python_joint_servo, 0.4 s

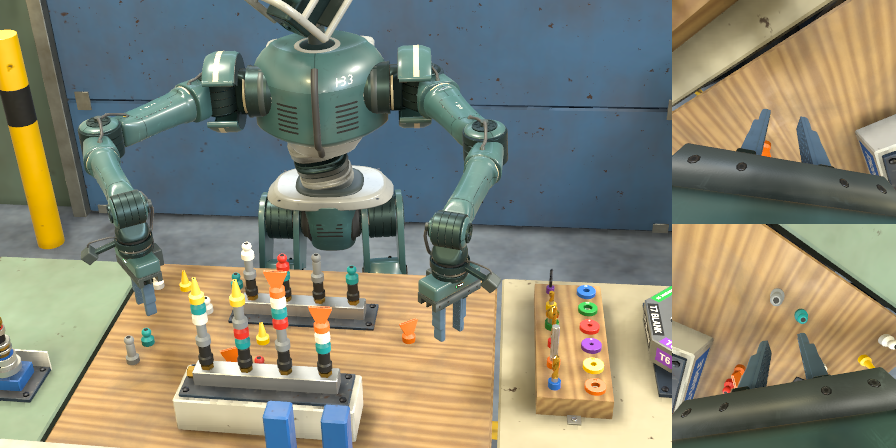R joints 90 44 -92 72 -89 89 -98, 559 -308 120, -1 0 -100, -81 -59 1, 36. L joints 89 26 -94 45 -87 86 -119, 628 266 106, 0 -1 -100, 67 -74 1, 36. Torso joints 440. Base. Camera 2057 207 1179, -86 -8 -51, -6 100 -6
right.servo_j([1.575, 0.767, -1.601, 1.252, -1.556, 1.559, -1.718])
right.gripper.move(0.036)
left.servo_j([1.558, 0.450, -1.635, 0.784, -1.526, 1.508, -2.071])
left.gripper.move(0.036)
torso.move(0.440)
base.move(0.000, 0.000, 0.000)

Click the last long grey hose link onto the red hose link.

right.servo_j([1.502, 0.711, -1.609, 1.021, -1.578, 1.482, -1.892])
left.servo_j([1.559, 0.451, -1.635, 0.786, -1.526, 1.508, -2.071])
